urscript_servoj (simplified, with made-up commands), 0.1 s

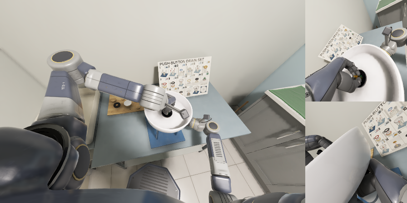R joints 58 10 -63 86 92 -74 -2, 404 5 138, -42 90 -14, 91 42 0, 15, tips 16 27 124, 16 68 125, 7 46 63, -10 43 56, -22 42 51. L joints 26 96 -93 121 58 -76 79, 399 10 218, -1 1 -100, -93 36 1, 4, tips 18 -39 122, 23 -58 123, 6 -59 123, -9 -40 59, -21 -40 53. Torso joints 624. Base. Head 13 52. Camera 106 18 659, 60 14 -79, 23 -97 0
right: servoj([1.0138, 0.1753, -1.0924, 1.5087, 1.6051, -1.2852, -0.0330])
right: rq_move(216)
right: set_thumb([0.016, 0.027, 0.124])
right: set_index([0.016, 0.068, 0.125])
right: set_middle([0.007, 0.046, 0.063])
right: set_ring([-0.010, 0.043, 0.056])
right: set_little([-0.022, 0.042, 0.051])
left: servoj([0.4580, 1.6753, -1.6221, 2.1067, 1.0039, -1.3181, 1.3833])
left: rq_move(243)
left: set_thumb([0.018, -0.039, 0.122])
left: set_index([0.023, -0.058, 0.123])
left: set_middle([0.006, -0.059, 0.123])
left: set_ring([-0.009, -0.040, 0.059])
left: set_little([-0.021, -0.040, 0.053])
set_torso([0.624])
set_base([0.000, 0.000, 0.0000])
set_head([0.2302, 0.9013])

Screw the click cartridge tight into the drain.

right: servoj([1.0135, 0.1736, -1.0929, 1.5001, 1.6061, -1.2861, -0.0428])
right: rq_move(254)
right: set_thumb([0.018, 0.042, 0.120])
right: set_index([0.017, 0.051, 0.120])
right: set_middle([0.007, 0.045, 0.063])
right: set_little([-0.021, 0.042, 0.051])
left: servoj([0.6086, 1.6720, -1.6384, 2.0746, 1.1491, -1.0049, 0.8691])
left: rq_move(255)
left: set_thumb([0.015, -0.046, 0.120])
left: set_index([0.023, -0.054, 0.123])
left: set_middle([0.006, -0.056, 0.122])
left: set_ring([-0.010, -0.041, 0.058])
left: set_little([-0.021, -0.041, 0.052])
set_torso([0.627])
set_base([0.000, 0.000, 0.0002])
